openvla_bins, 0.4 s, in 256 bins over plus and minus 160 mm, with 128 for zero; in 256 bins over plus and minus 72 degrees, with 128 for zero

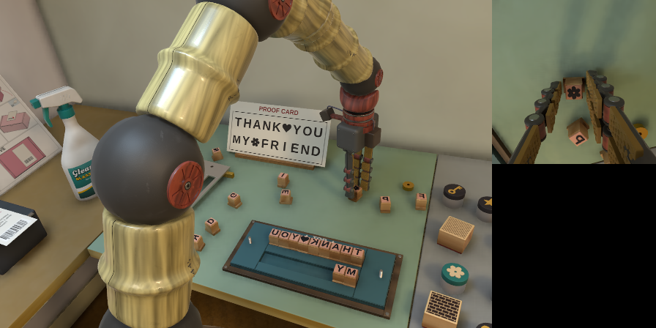R 256 50 990, 11 81 57, 68 -48 55, 32. Base. Camera 675, -11 -81 -57

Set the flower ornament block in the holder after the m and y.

128 127 128 128 128 128 38 128 128 128
